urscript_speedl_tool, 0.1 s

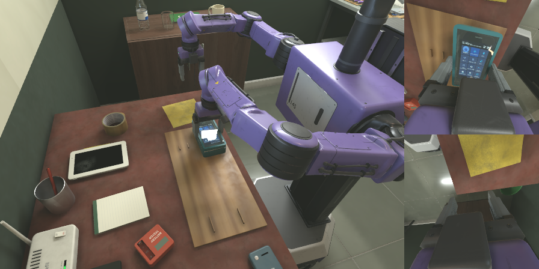R -40 537 894, 2 100 1, -95 2 -31, 75. L 27 589 605, -4 100 1, 95 4 31, 83. Base. Camera 643, 1 71 71, 100 -1 0

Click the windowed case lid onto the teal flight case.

speedl(in_tool([0.000, 0.000, 0.000, 0.00, 0.00, 0.00]), a=5) # right
rq_move(53) # right
speedl(in_tool([-0.002, 0.006, 0.016, -0.07, -0.06, 0.00]), a=5) # left
rq_move(60) # left
set_base([0.000, 0.000, 0.00])
